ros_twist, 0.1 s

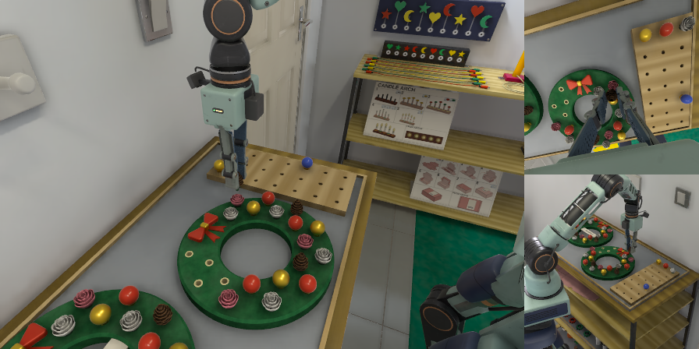R 528 259 117, 1 -1 -100, 34 -94 1, 23. Base. Camera 173 592 471, 53 -61 -59, -75 -66 1

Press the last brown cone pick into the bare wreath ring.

twist: {linear: {x: -0.141, y: 0.184, z: 0.002}, angular: {x: -0.01, y: 0.00, z: -0.44}}
gripper: {position: 0.014}
cmd_vel: {linear: {x: 0.000, y: 0.000}, angular: {z: 0.00}}
